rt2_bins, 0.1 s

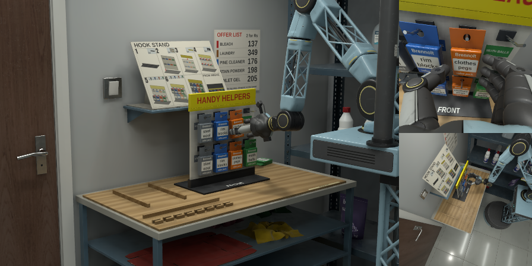R 760 -62 243, 97 -3 -25, -2 -100 5, 70, tips 0 -48 176, 30 45 178, 0 45 178, -30 45 178. Base. Camera -947 1688 658, 74 -65 -17, -66 -75 0

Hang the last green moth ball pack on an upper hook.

0 123 128 128 128 128 128 133 128 127 128 128 130 128 128 129 128 128 129 128 128 128 128
